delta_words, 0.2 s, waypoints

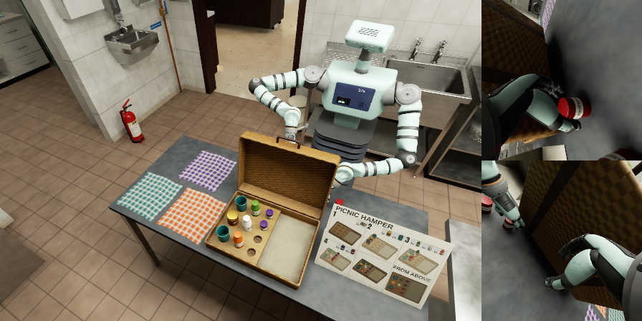R 216 913 961, 0 100 0, -21 0 -98, 48, tips 13 9 105, 18 70 105, 4 70 105. L 363 1092 799, -4 92 -39, 99 0 -11, 59, tips 13 -3 104, 18 -75 105, 3 -75 105. Base. Camera 1944, -3 70 71, 100 5 0

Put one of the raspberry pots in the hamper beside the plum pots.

R right 0 tipaway 0 open 1t500500500i500500500m500501500 L down 8 near 3 ccw 1 open 1t500500500i500499500m500501500 B500500500
